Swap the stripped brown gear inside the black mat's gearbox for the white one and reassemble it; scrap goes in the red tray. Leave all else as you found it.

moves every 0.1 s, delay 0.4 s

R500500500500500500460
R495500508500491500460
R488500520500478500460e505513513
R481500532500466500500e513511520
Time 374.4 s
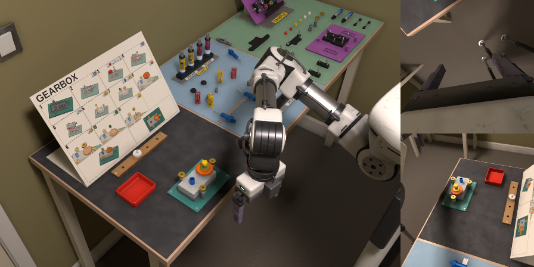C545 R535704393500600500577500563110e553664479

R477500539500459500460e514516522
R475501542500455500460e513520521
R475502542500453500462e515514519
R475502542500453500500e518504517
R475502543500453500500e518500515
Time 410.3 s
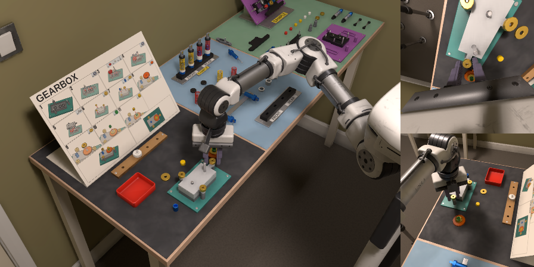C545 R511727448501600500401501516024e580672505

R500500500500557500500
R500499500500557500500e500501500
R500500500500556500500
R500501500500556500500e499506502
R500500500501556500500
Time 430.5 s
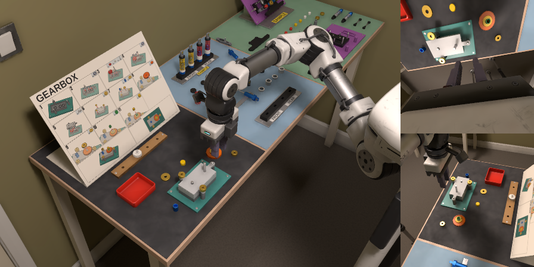C545 R513709440501600500567499574026e579661500

R497534495500530501500e496505499
R499522499e498507502
R500511500e500504502
hold
hold
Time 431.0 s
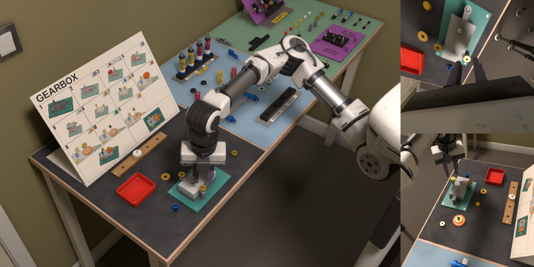C545 R504721424501600501599499488026e564663490

hold
hold
hold
hold
R500500500500500500483
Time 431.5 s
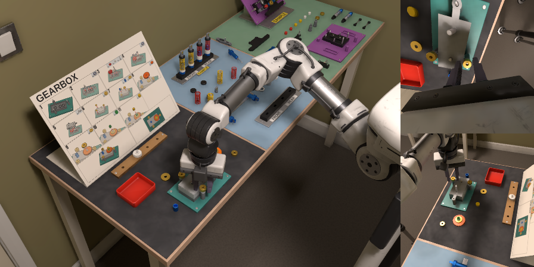C545 R503727424500600501598500479026e563665491

hold
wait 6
R500500500500477500500
R500500500500454499500e497514504
R500501500500444499500
R500501500499444500500e496515503
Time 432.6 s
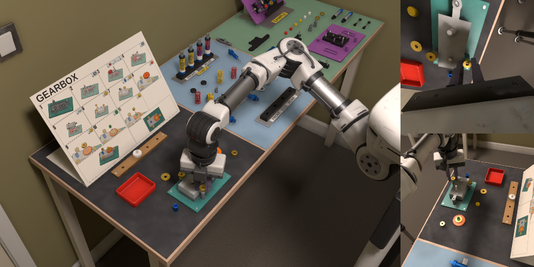C545 R503727424500600501598500479018e563665491

R500501500499444499500
R500501500500444499500
R500501500500443500500e497513501
R500501500500443500500
R500501500500444500500
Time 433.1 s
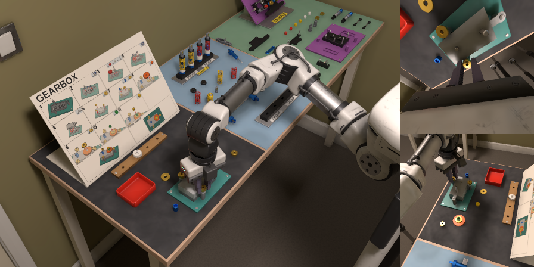C545 R503727424500600500580500560018e562671492

R500501500500444500500e497510500
R500501500500444500500
R500501500500443500500
R500501500500443500500e497512500
R500501500500444499500
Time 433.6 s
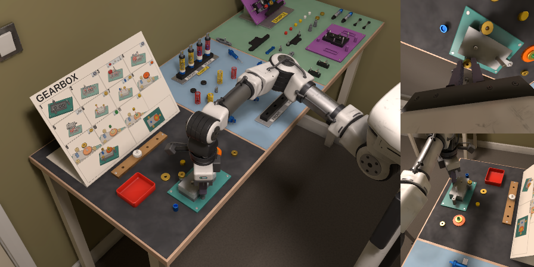C545 R503727424500600500489500599018e560679493

R500501500500444499500e501499501
R500501500500444500500e503491501
R500501500500444500500e501496500
R500501500500443500500
R500501500500443500500e499505500
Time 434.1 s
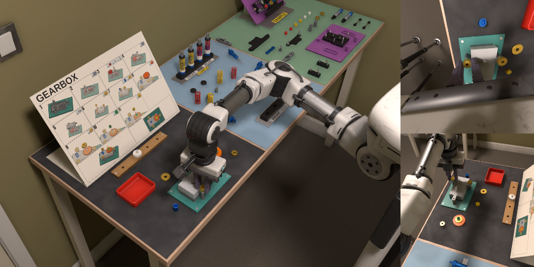C545 R503727424501600500408500540018e559684493

R500501500500444500500e502492500
R500501500500444499500e501495500
R500501500500443499500e499504500
R500501500500443499500
R500501500500444500500e502495501
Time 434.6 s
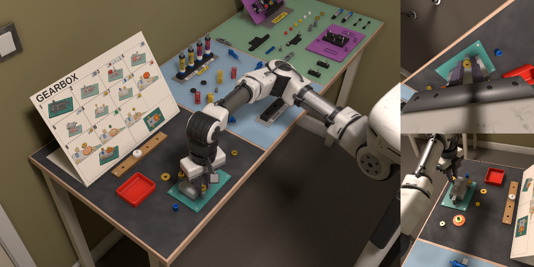C545 R503727424500600500419500441018e559684493

R500501500500444500500e503491501
R500501500500447500510
R500501500500465499506
R500501500500489500500
R500501500500519500500e502495501
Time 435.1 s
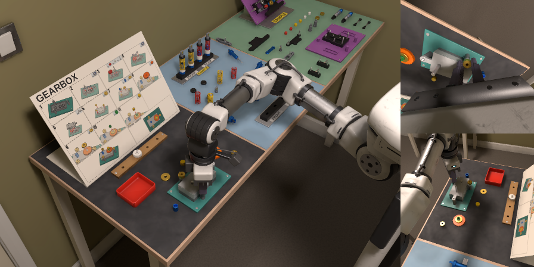C545 R503727424500600500511500401018e559683493

R500501500500544500500
R500501500500555500500e503488500
R500501500500557500500
R500499500500557500500e504489501
R500499500500556500500
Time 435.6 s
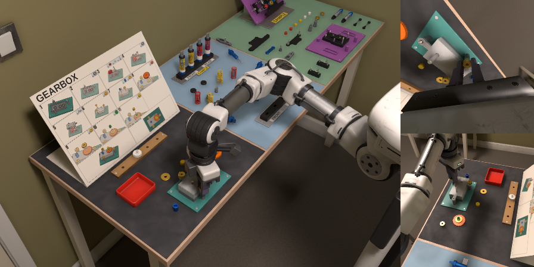C545 R503727424501600500531500405018e559683493

R500500500500556500500e504485499
R500500500500556500500
R500499500501556500500e503485498
R500500500501556500500
R500500500500557500500e504484497
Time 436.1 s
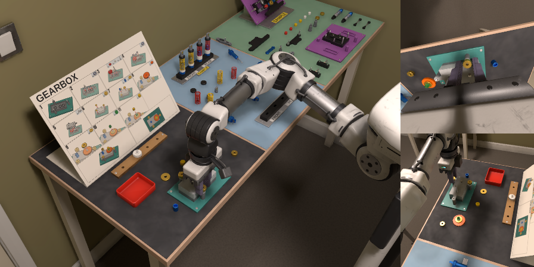C545 R503727424501600500433500426024e560677493

R500500500500557500500
R500500500500556500500e502493499
R500500499500556500500e500500500
R500500500500556500500
R500500500500556500500e500502501
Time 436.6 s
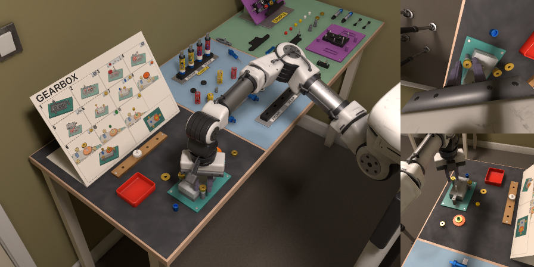C545 R503727424501600500402501521024e562669492

R500500500500556500500
R500500500500556500500e500498499
R500500500501557500500e500502501
R500500500501557500500
R500500500500556500500e500502501
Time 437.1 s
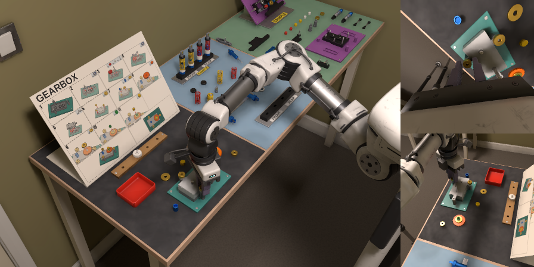C545 R504727424501600500469500595024e563667492

R500500500500556501500e500503501
R500500500500556501500
R500500500500556500500e500500500
R500500500500557500500
R500500500500553500484
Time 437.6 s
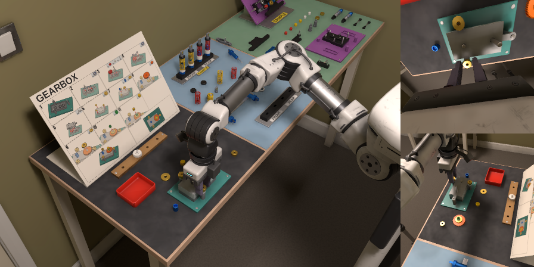C545 R504727424501600500566499575024e563667491

R500500500500535500500
R500500500500515500500
hold
hold
hold
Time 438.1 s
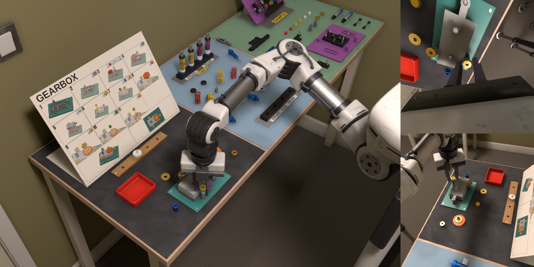C545 R504727424501600500599499486024e563666491

hold
R500500500500477500500
R500500500500454500500
R500500500500444500500e496517504
R500500500500444500500
R500500500500444500500e497513502
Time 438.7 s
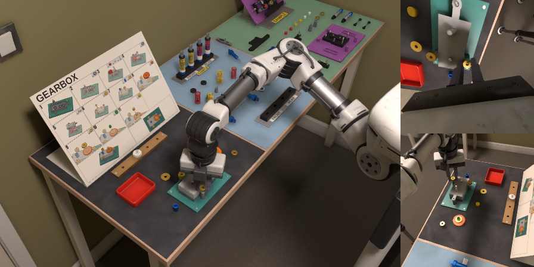C545 R503727424501600500598499479017e563665491

R500500500500444499500
R500500500500443499500e497514502
R500500500500443499500
R500500500500444500500e498510501
R500501500499444500500
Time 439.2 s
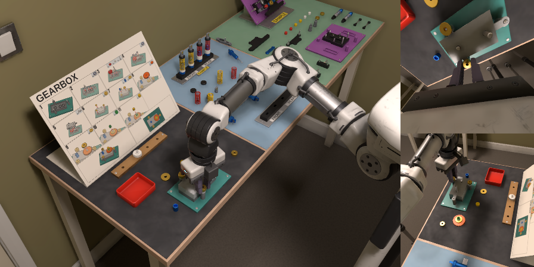C545 R503727424500600500574500568017e561673493

R500501500499444500500e498512501
R500501500500444500500
R500501500500443500500e498509500
R500501500500443499500e499504500
R500501500500444499500e501494500
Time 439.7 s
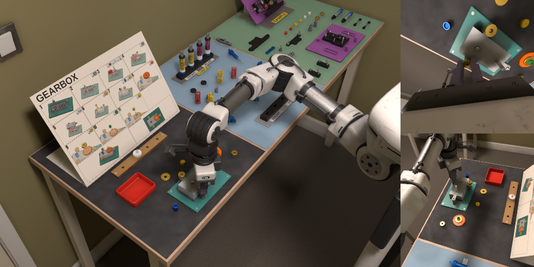C545 R503727424500600500478500598017e560680493

R500501500500444500500e501495500
R500501500500444500500
R500501500500443500500e498507499
R500501500500443500500e501496500
R500501500500444500500e502492500
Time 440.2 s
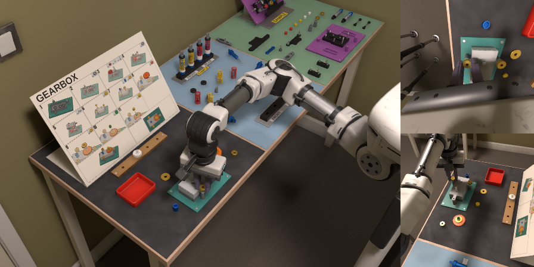C545 R503727424500600500405500530017e559682493

R500501500500444500500
R500501500500444499500e498509500
R500501500500443499500e500499500
R500501500500443500500e502491500
R500501500500444500500
